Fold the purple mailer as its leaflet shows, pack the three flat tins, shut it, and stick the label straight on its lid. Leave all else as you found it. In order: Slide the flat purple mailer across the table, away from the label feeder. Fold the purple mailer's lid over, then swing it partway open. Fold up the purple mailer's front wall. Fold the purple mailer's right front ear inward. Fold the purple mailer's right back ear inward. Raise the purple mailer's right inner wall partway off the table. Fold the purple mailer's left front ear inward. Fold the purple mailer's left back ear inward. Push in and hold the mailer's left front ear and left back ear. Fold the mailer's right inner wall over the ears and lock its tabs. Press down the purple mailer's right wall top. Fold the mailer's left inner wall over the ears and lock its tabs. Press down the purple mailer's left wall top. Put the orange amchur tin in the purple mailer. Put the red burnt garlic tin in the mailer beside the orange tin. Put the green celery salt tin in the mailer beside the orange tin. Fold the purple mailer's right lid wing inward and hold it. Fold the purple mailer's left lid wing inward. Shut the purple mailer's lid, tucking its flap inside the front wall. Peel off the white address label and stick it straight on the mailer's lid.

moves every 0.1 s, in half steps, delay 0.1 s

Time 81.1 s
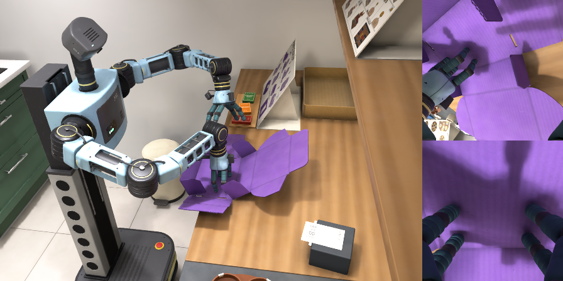C535 R496740526507600499519500598069t519457631i519542631m481542631r481458631e437687473 L502705569505589455572527564112t519588618i519412618m481412618r481587618e455670654

L511498494478540480500
L511498494478542480500
L511498494478540480500
L513498492480542479500
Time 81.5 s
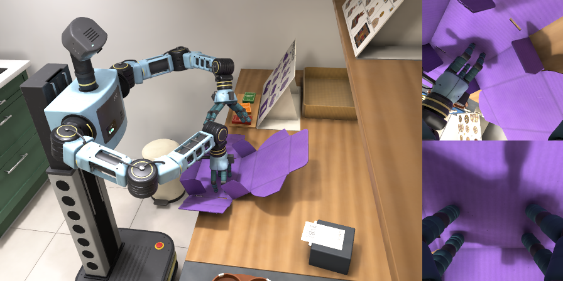C535 R496740526507600499520499598069t518458631i519542631m481542631r481458631e437687473 L504704568503583444588525542112t519588618i519412618m481412618r481587618e454674656

Rt501502501 L513498492480540479500
L513496492480542479500
L513498492478540480500
L513498492476540480500
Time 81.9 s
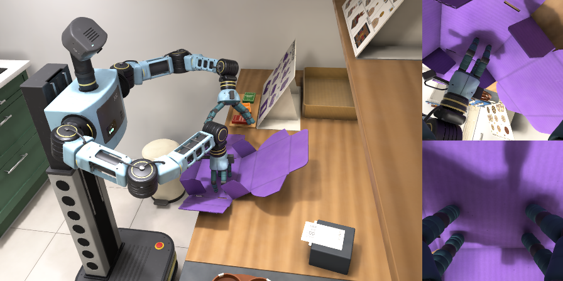C535 R496740526507600499520500598069t519458631i519542631m481542631r481458631e437687473 L506703566498576435597517517112t519588618i519412618m481412618r481587618e454677655

L511500492474538482500
L510504490468536483500
L508506490465532486500
L506512489459526489500
